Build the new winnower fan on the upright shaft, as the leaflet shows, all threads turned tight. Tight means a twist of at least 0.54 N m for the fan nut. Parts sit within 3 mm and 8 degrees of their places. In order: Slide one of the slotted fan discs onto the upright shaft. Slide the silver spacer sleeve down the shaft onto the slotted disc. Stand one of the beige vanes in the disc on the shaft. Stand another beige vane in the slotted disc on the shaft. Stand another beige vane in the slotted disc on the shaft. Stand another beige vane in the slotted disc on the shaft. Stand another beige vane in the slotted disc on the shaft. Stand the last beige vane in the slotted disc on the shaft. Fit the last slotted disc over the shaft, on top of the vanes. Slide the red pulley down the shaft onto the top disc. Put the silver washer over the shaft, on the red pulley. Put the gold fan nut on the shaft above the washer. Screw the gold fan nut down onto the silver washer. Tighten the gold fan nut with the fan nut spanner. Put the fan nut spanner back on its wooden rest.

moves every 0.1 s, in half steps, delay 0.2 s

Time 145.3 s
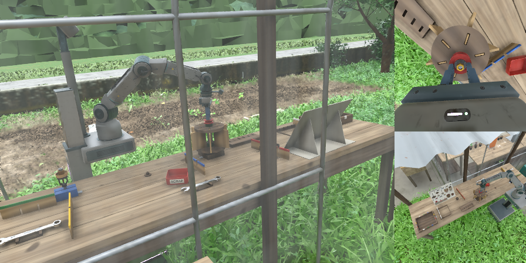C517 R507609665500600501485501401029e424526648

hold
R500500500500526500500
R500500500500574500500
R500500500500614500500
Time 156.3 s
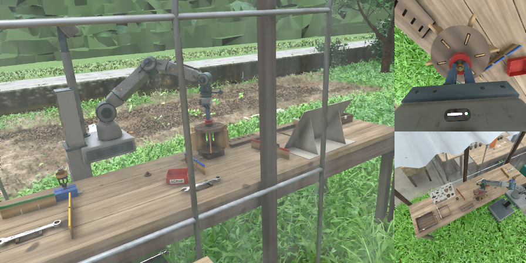C517 R507610665501600501486501401016e427529693

R500496498500500500514
hold
hold
hold
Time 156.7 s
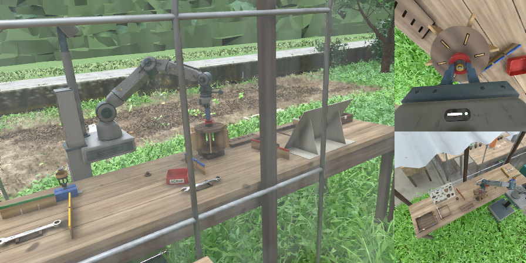C517 R507609664501600501485501401030e427529693

R500502500500472502500
R500502500500424502500
R500502498500386500500
R500500498500372500500
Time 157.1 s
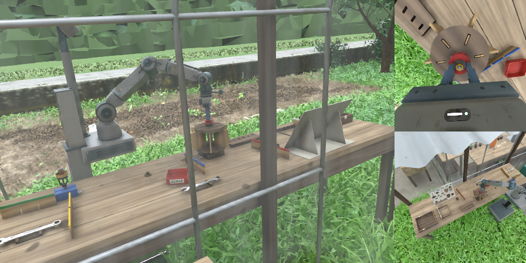C517 R507609664500600501497501400030e428529693

R498500500500370500500
R500500500500368500500
R500500500500370500500
R502498500502370500500
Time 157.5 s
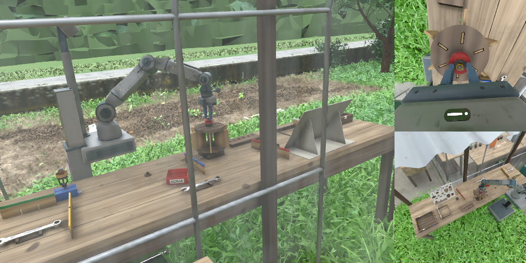C517 R507609664500600500575500433030e427526687

R502500500502370500500
R502500500500370500500
R500500500500370500500
R500500500500368500500
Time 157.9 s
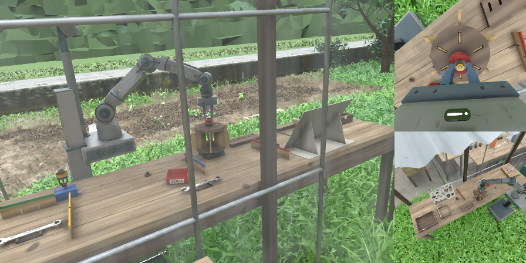C517 R508609664500600500599500517030e426524681

R500500500500368500500
R502500502500370500500
R500500502500370500500
R500500502500370500500
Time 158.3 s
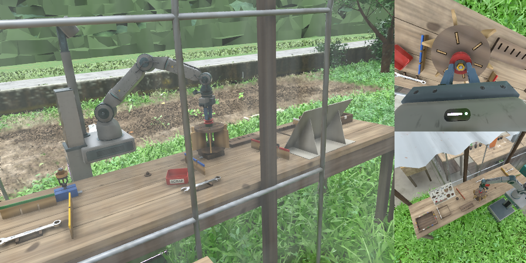C517 R508609664501600500548500588030e425523674

R500500500500370500500
R500500502500370500500
R500500502500370500500
R498500502500370500500
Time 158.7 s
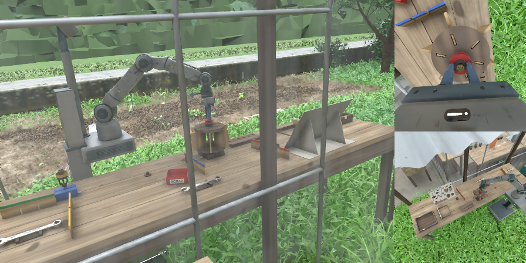C517 R508609665501600500462500592030e425522668

R498500500500370500500
R498500500500370500500
R500500500500370500500
R498500500500368500500e501510458
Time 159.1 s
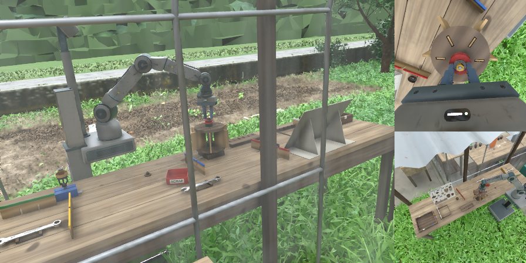C517 R508609665501600500404501528030e424522662

R498500500500368500500
R498500498502370500500
R500500500502370500500
R500500500500370500500
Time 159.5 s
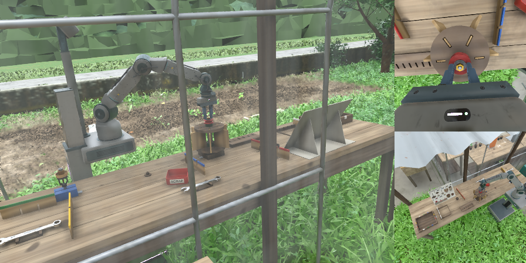C517 R507609665501600501419501442030e424524654

R500500500500396498500
R500500500500444498500
hold
hold
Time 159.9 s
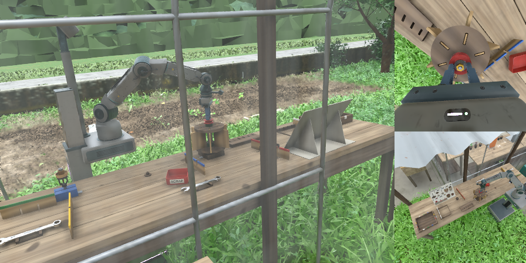C517 R508609665500600501478501402030e424526648

hold
R500500500500500500470
hold
hold
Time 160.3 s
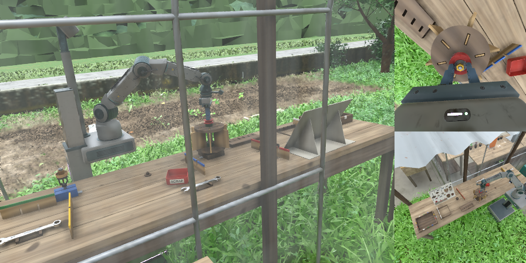C517 R507609665501600501486501401029e424526647

hold
R500500500500508500500
R500500500500548502500
R500500500500592502500
R500500500500618500500
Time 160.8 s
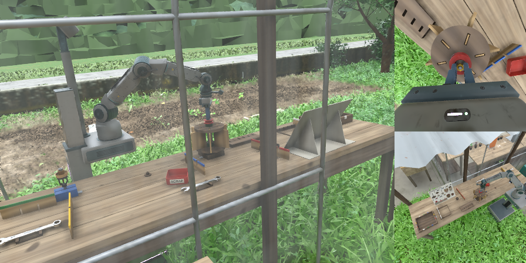C517 R507609665501600501485501401016e424526648

R500500500500622500500
R500500500500622502500
R500500500500622502500
R502500500500622502500
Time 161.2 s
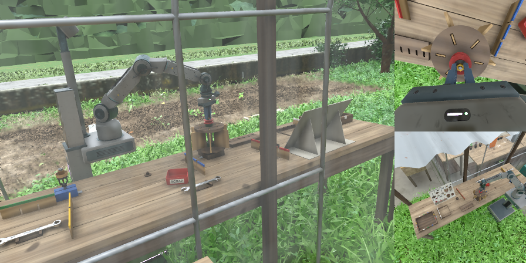C517 R508609665501600501424501435016e424524653

R502500500500622500500
R502500500500624500500
R500500498500624502500
R500500498500622502500
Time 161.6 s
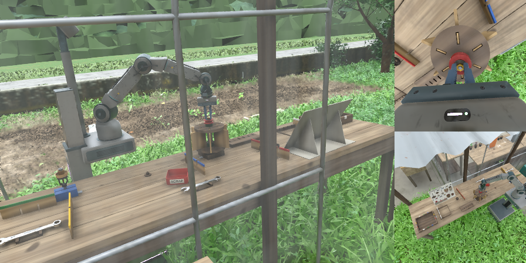C517 R508609665501600501401501513016e424523659

R500500498500622502500
R500500498498622502500
R500500498498624502500
R500498498500624502500
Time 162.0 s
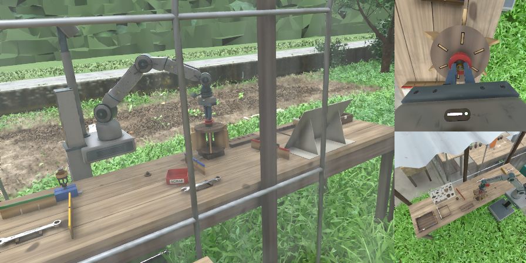C517 R508610665501600501444500583016e424522666

R500498498500622500500
R500498498500622500500
R500498498500622500500
R498498498500624500500
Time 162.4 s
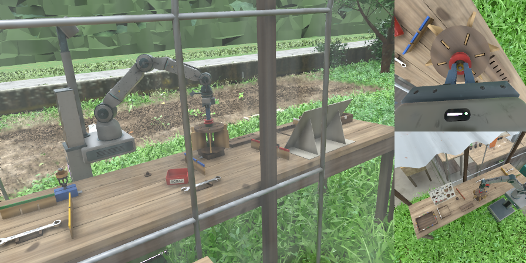C517 R508610665501600500525499597016e425523672

R498498498500624500500
R498498498500622502500
R498498498500622502500
R498498498498622500500
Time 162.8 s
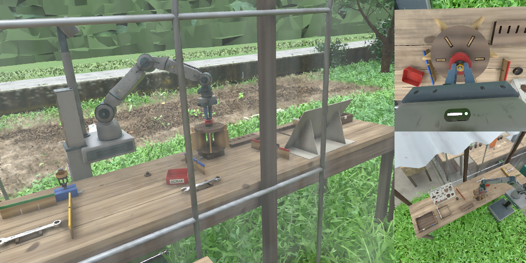C517 R508610664500600501589499545016e425523678

R498498498498624500500
R498498498500622500500
R498498498500622500500
R498498498500622502500e504510524
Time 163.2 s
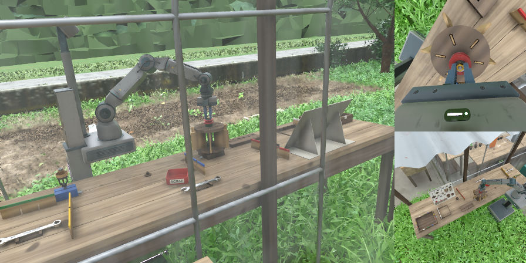C517 R508610664500600501596500474016e426525684

R498498498500616502500
R498498498500576500500
R500498498498532500500
hold
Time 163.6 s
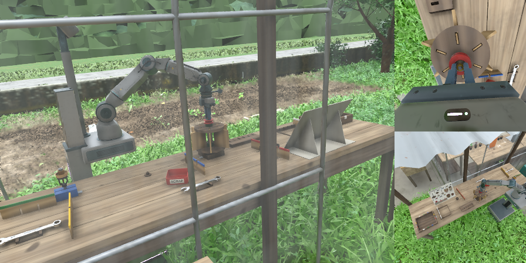C517 R507610665500600501536501407016e427527689

hold
R500498498500502500520
hold
hold
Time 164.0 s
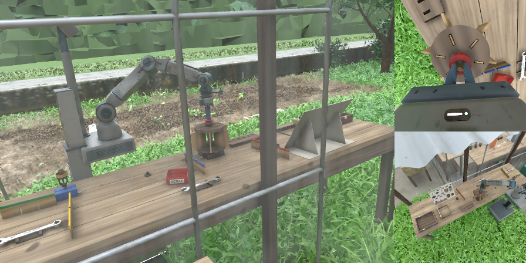C517 R507610665500600501523501403016e427528690

hold
R498496500500498500500
R496476490500488500500
R494462474500474500500
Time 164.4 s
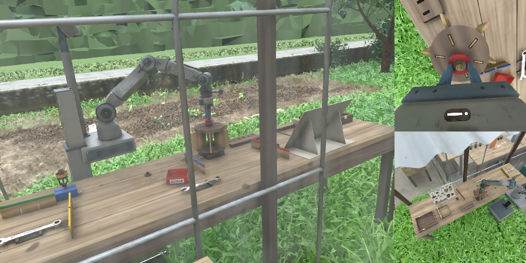C517 R508610664500600501522501402036e427528690

R491484442500444500500
R485522416500420502500
R484548400500404502500
R484550400500400500500
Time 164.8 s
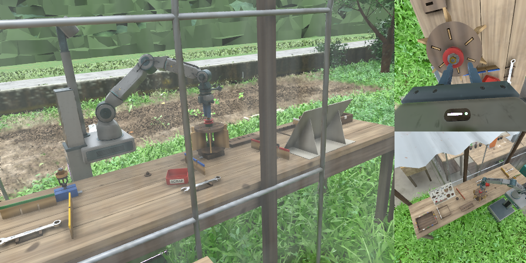C517 R507605659501600501540501408036e426525686

R482550400502400500500
R482548400502400500500
R482550398500400500500
R484550400500400500500
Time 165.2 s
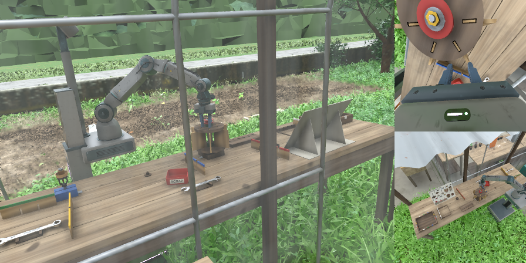C517 R503616637499600501592501460036e428526672

R482550402500400500500
R484550400500400500500
R482550400500400500500
R484550400500400500500
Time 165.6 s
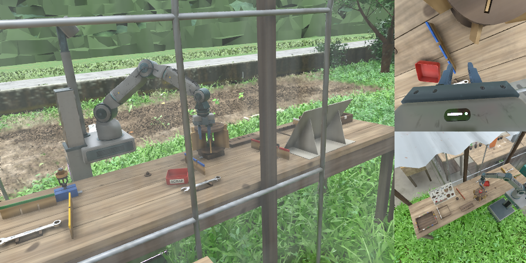C517 R500626617499600500596501528036e430530657

R484550400500400500500
R484550400500400500500
R484548400502400500500
R484550402502400498500
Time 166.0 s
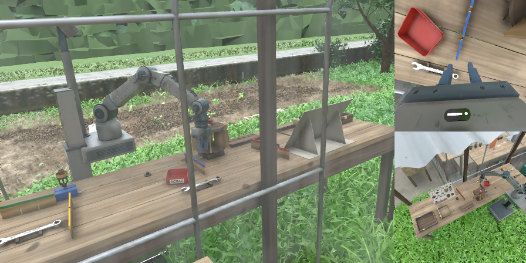C517 R497636596500600499557501582036e430538640

R484550400500400498500
R484548404500402498500
R485540418500416500500
R489532436500436500500
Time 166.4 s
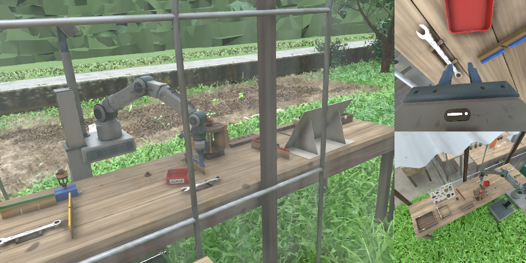C517 R494646576500600500492500600036e428549623

R495518464500462500500
hold
hold
hold
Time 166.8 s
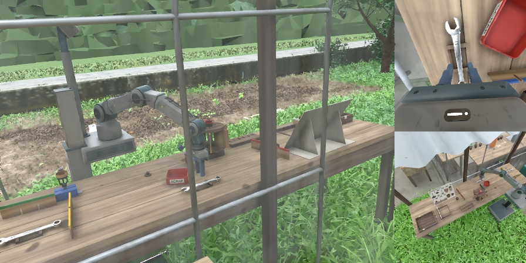C517 R492651565500600500455500589036e426560613

hold
R486516490500500500497
R474532482500498500497
R474548482
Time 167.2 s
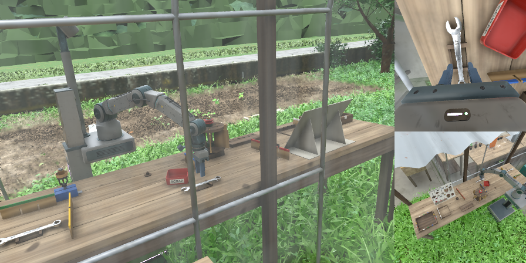C517 R492651565500600500455500589036e426560613

R486550490
R496546498
R498534500
R500516500498498498500
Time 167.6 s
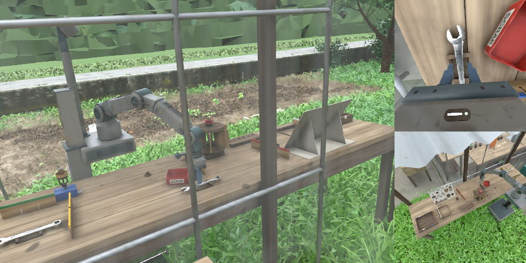C517 R488661562500600500454500589033e425564611

hold
R502498500500500500500
hold
hold
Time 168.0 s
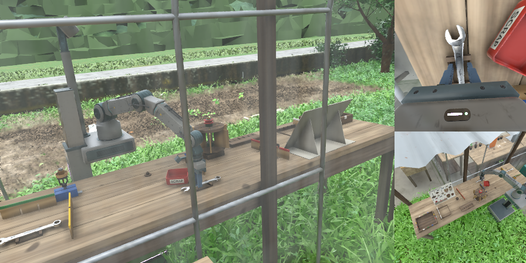C517 R488664562501600499453501588033e425566610

hold
R498498502500500500467
hold
R500500500
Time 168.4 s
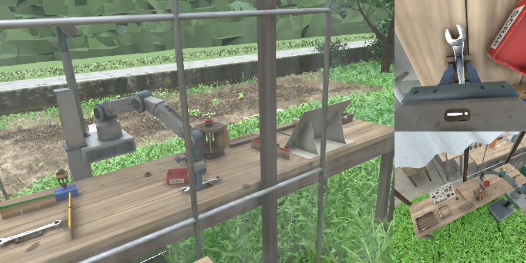C517 R488664562500600500453500588033e425566610

hold
hold
hold
R506472512500504500500
R514444528500512500500
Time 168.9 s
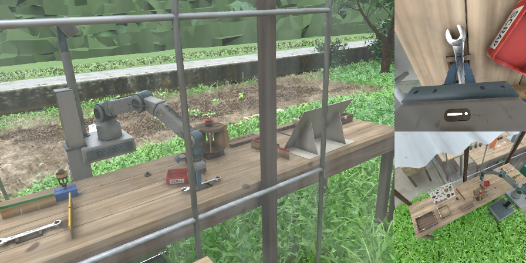C517 R488664562500600500453500588018e425566610

R531422561498526500500
R540422591498540500500
R552420609500546500500
R552420611500548500500
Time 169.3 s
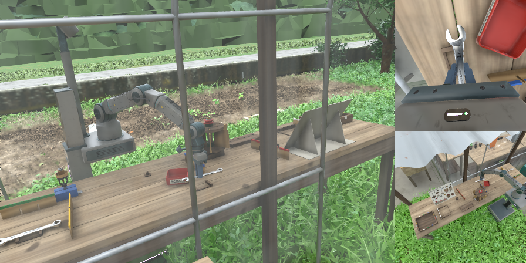C517 R492653570500600499464501593018e426559614

R550420609500548500500
R552422611500548500500
R552422611500546500500
R552422609500546500500
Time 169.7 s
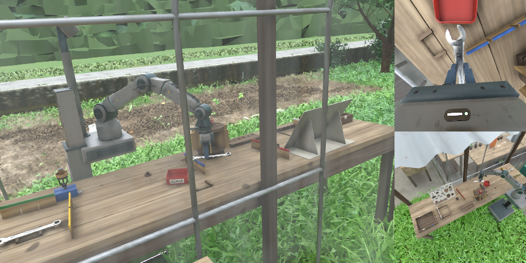C517 R502637592500600499497501600018e430546630

R552422609500548500500
R550422611500548498500
R552422611502548498500
R552420611502548500500
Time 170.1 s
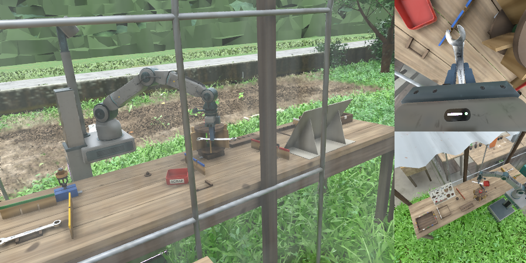C517 R512622614500600499529501596018e433540644

R552424609500548500500
R550432607500546500500
R539470585500546500500
R525512554500542500500
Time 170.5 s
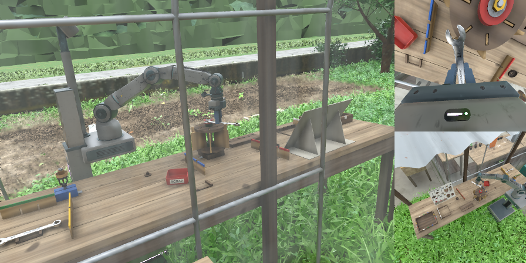C517 R521608634500600500555500583018e436540657

R514526524500526500500
hold
R500498500500502498500
hold
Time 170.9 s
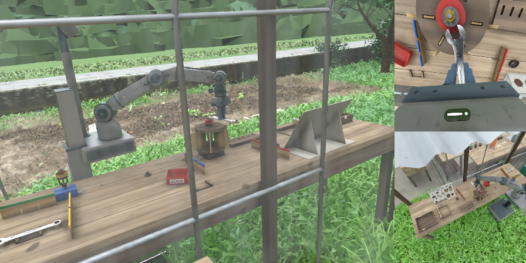C517 R527607647500600500576500565018e440545663

R500500500
hold
R498500502500498500500
R496506508502494500500
R494508510502492500500
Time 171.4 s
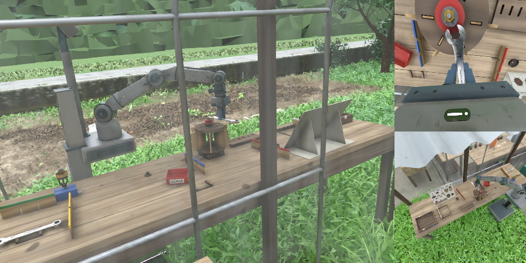C517 R527607647500600500576500565018e440545663

R492506510
R492502508
R492500508
R492500504
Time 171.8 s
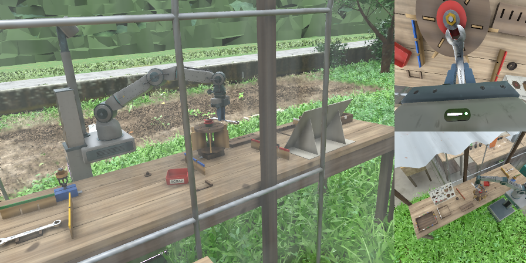C517 R526608648500600501574499568018e439543664

R492498500500504500500
R490498494500510500500
R488498490500516502500
R484500488500520502500
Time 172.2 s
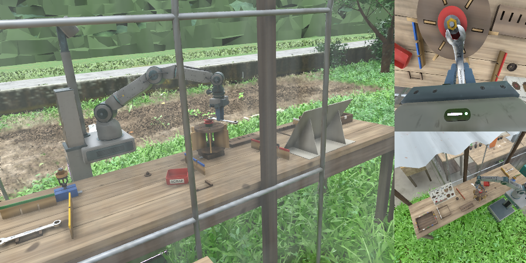C517 R524609649501600501574499567018e438541665

R482498488500522502500
R482498492498522500500
R484498494498518500500
R486498498500512500500
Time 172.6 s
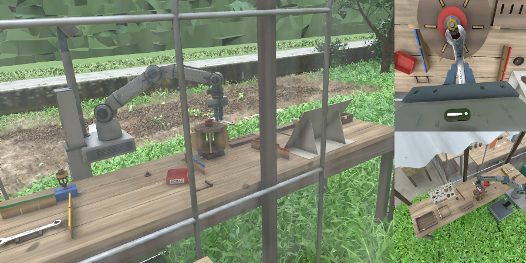C517 R522609647500600501583499556018e437538665

R490498502
R492498506
R490500510
R492498508
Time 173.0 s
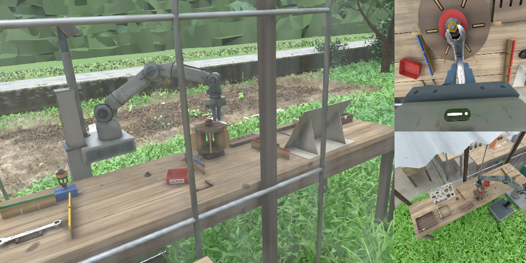C517 R519609647500600501588499547018e435535666

R492498508
R494498506
hold
hold
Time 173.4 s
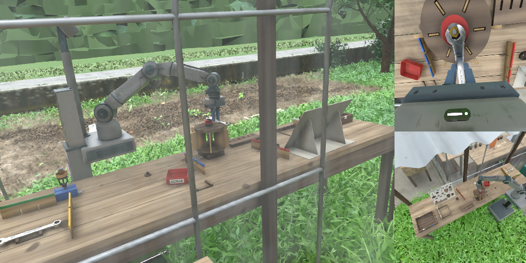C517 R518609648500600501588499548018e434533667

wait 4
R500500498
hold
hold
hold
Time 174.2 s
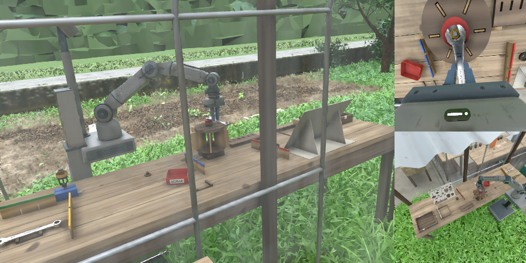C517 R517609649500600501588499548018e433533667

R494498496498508500500
R490498494498514500500
R486498494500520500500
R486498494500520500500
R484498494500520502500
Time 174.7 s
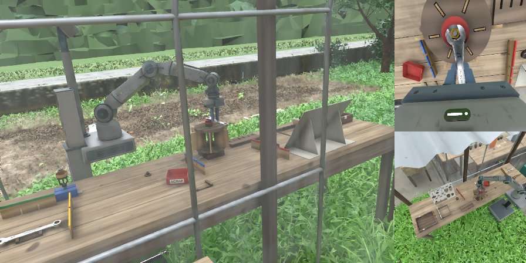C517 R517609648500600501590499543018e433532667

R484498494500520502500
R484498496500522502500
R482500496500522500500
R482500496500522502500
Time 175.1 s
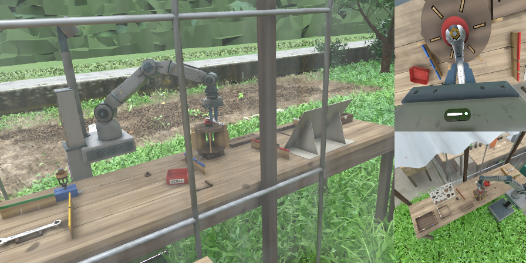C517 R515609647500600500594500533018e431530668

R482500496502522502500
R482500496502522502500
R482500496500522502500
R484500498
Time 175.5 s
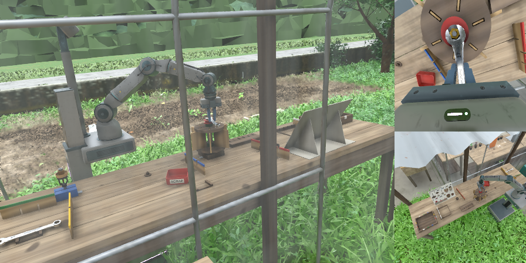C517 R512609647501600500598499518018e430528669

R490500498500508502500
hold
hold
R494502500500500502500
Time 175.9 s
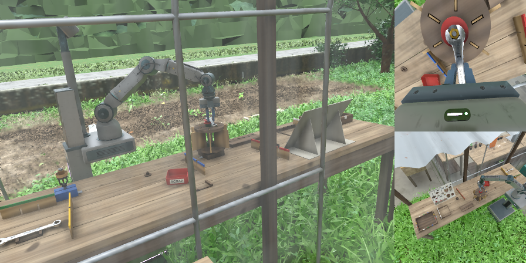C517 R511608646501600500600499510018e429527670

R498500500500496502500
R500496498500492502500
R500490496500492502500
R500480484500490502500
R495476468500482500500
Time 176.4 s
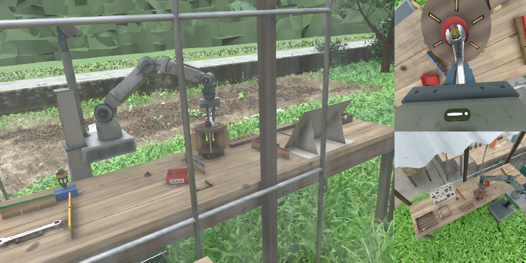C517 R511608646500600501599500512018e429527669

R483502434500462500500
R474536408500444500500
R466560385500432502500
R464564381500426500500
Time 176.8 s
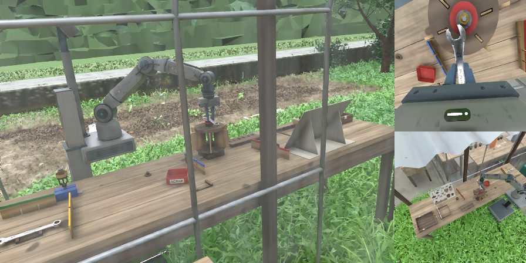C517 R509607637500600500595500530018e429527665

R464562379500424500500
R464562381500424500500
R464562379500426500500
R464564379500426500500
